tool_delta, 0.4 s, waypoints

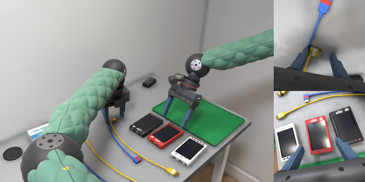R 144 625 820, -37 87 -33, -67 0 74, 81. L -80 673 891, -3 100 6, 87 0 50, 56. Camera 694, 1 53 85, 100 -1 0

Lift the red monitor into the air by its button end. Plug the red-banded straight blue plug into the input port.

R500500500 L527493477498511508477
